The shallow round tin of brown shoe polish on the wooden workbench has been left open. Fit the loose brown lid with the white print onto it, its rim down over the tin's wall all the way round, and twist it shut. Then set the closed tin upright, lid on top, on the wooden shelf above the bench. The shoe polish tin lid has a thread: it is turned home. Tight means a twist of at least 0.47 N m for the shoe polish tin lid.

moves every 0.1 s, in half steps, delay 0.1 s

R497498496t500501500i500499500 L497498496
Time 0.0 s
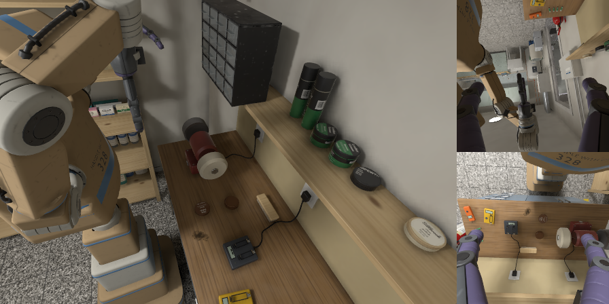C543 R451576363500600500462500592126t500426646i500574647e437543308 L434566430540550423591491541126t500575646i500426647e378576505

R500502498500502502500t500512500i500488500
R502508500500506508500
R507516505497514517500t500511499i500489499e539514510
R514528509493524526500t500502500i500501500e559524516
R521540514491532535500t500505502i500489502e575536517
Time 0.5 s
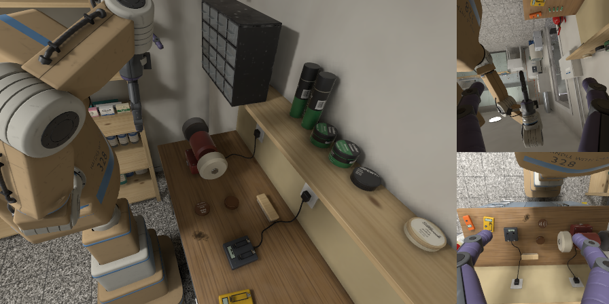C543 R453580364487599498472499596106t500439646i500561647e445546309 L434566430540550423591491541126t500575646i500426647e378576505

R522548518490536541500t500499500i500497500e587550517
R522552518489538545500t500501499i500497499e585556515
R524554517487538548500t500501499e574558511
R524556517487536548500t500509501i500487501
R524556517489534547500t500501500i500499500
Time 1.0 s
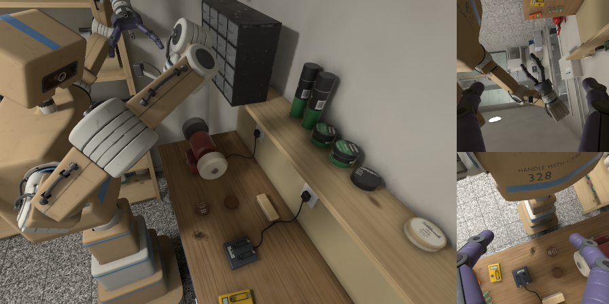C543 R459595370446584498506507600097t500442647i500556647e466561313 L434566430540550423591491541126t500575646i500426647e378576505

R524556517487534548500i500502500
R526556517487534548500t500497499i500507499
R526558517487534548500
R524558516487534548500
R522556516485534548500
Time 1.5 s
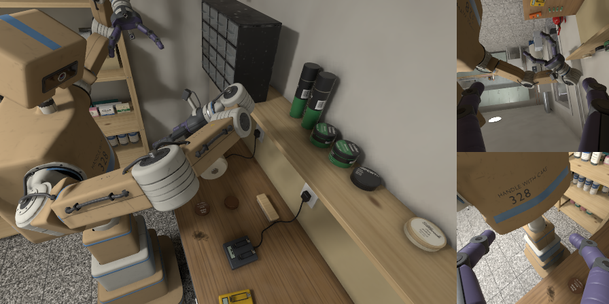C543 R466610376415552512530529591099t500442646i500558647e480583312 L434566430540550423591491541126t500575646i500426647e378576505

R522558516485534548500
R524558516485534546500
R524558516485534546500
R522560516485534548500
R521560514485534548500
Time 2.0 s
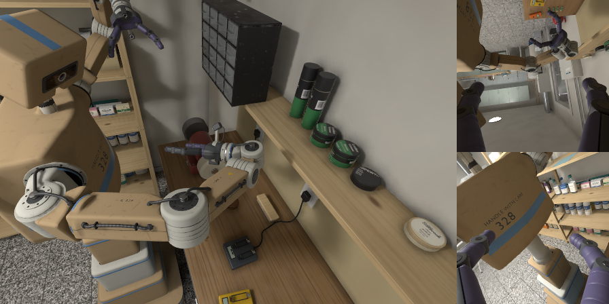C543 R472626382407513536536557573099t500442646i500558647e486609307 L434566430540550423591491541126t500575646i500426647e378576505

R523560514483534548500
R522558516483534546500
R522560516481534547500
R522564516481534547500
R522562516481534547500
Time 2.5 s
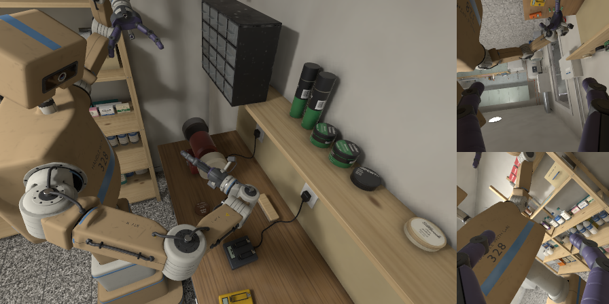C543 R480642388425483564524583551099t500442646i500558647e482633300 L434566430540550423591491541126t500575646i500426647e378576505

R522562518481534547500
R524562517481534547500
R524560517480534549500
R522560518480534549500
R522558516481532547500e452560483
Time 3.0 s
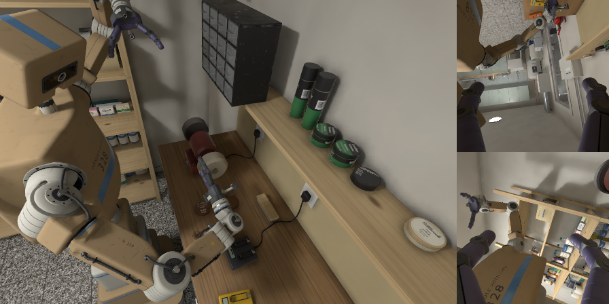C543 R488660393460471587494595530099t500442646i500558647e471651294 L434566430540550423591491541126t500575646i500426647e378576505

R522558516481532547500
R522558518480532549500
R522554518480532549500
R522556518480532549500
R522554516482534549500
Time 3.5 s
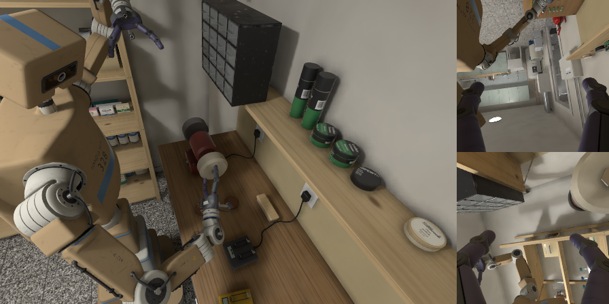C543 R496677398499479598458589518099t500442646i500558647e459664290 L434566430540550423591491541126t500575646i500426647e378576505

R522552516482534549500
R520550516482532549500
R522550516482532551500
R522548516482532549500
R522546516482532549500
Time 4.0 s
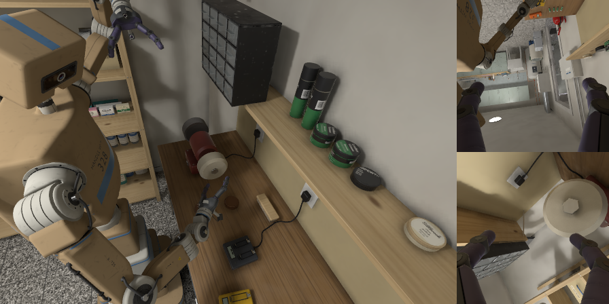C543 R504693402533505594426564522099t500442646i500558647e450671291 L434566430540550423591491541126t500575646i500426647e378576505

R519546514482532549500
R519546512482534549500
R517546511482534549500
R515544511481534547500
R517544511479536547500
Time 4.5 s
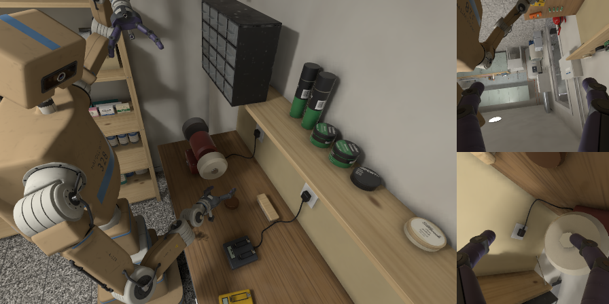C543 R510707406550539578414531540099t500442646i500558647e449674301 L434566430540550423591491541126t500575646i500426647e378576505

R516544509479536547500
R519540504479536545500
R521540502478538543500
R516534501479536539500
R508526500481530535500
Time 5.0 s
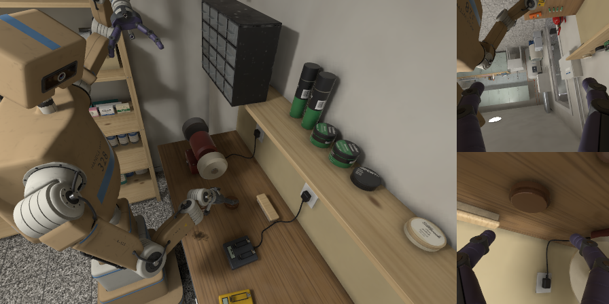C543 R515720407548572550425505566099t500442646i500558647e452674319 L434566430540550423591491541126t500575646i500426647e378576505

R500518500485522528500
R496510501490514519500
R496502499494508511500
hold
R497498496
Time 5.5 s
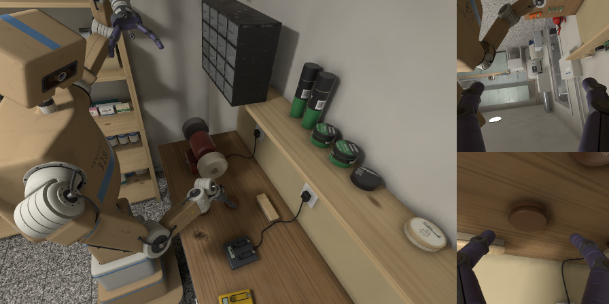C543 R515724407541583538433500574099t500442646i500558647e453672329 L434566430540550423591491541126t500575646i500426647e378576505

hold
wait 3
R499494494
hold
hold
hold
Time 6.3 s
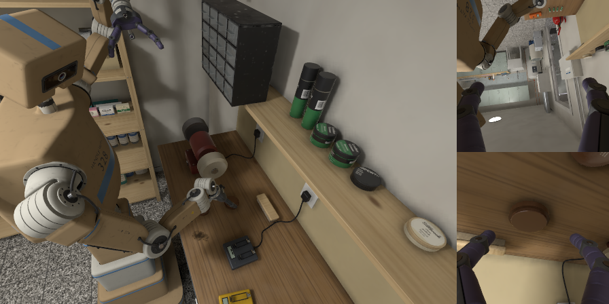C543 R515724407541583538433500574099t500442646i500558647e453672329 L434566430540550423591491541126t500575646i500426647e378576505

R504508501t500506500i500495500
R511522506
R520538510
R525548513i500496500
R521544512t500508501i500486501
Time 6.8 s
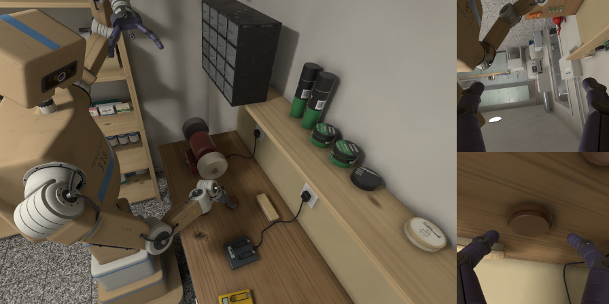C543 R519731409541583538433500574089t500448646i500553647e456668334 L434566430540550423591491541126t500575646i500426647e378576505

R511528506500500498500t500499500i500496500
R504516499t500506500i500488500
R500510498t500496499i500507499
R497506496
Ri500510500
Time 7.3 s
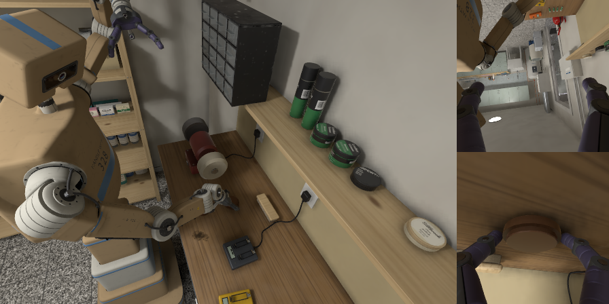C543 R522737411542583538433500574078t500450646i500544646e457666339 L433566430540550423591490541126t500575646i500426647e378576505

Ri500510500
Ri500510500
Ri500511500
Ri500510500
Ri500509500
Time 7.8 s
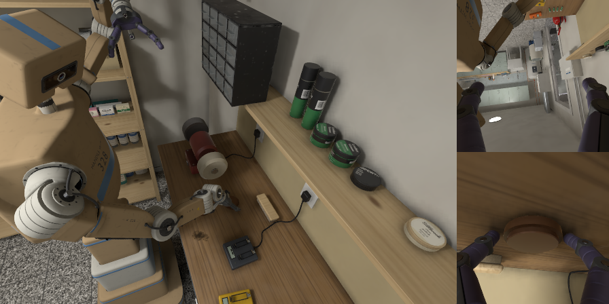C543 R522737410542582538433499574087t500448646i500551646e457666339 L434566430540550423591491541126t500575646i500426647e378576505

Rt500507500i500498500
R495500497i500496500
R495498497t500505500i500495500
R497496496i500494500
Ri500494500
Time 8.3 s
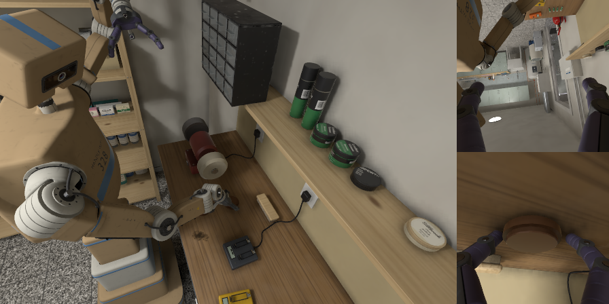C543 R522737411542583538433500574082t500453646i500551646e457666339 L434566430540550423591491541126t500575646i500426647e378576505

Ri500494500
Rt500496500i500494500
Ri500494500
Ri500494500
Ri500494500
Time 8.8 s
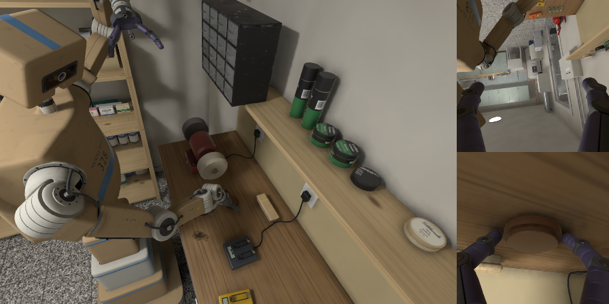C543 R522737411542583537433500574078t500450646i500544646e457666339 L434566430540550423591491541126t500575646i500426647e378576505

Ri500495500
Ri500495500
Ri500495500
Ri500495500
hold
Rt500508501i500494500
